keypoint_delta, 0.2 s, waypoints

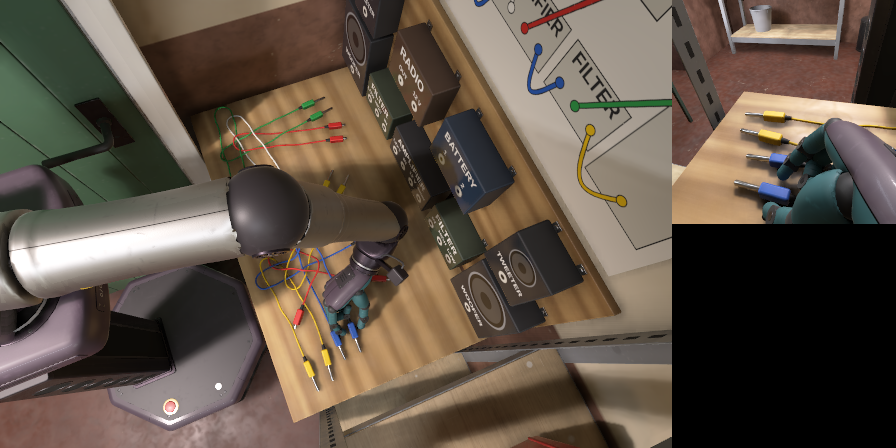R 64 876 63, 23 77 -60, -94 0 -35, 13, tips 15 27 125, 15 67 125, 6 44 74, -10 41 66, -21 39 59. Base. Camera 892, 4 95 30, 100 -4 0

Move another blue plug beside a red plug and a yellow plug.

R500503499496501499505501502t500500500i500500500m500500499r500500500l500500500 B500500500
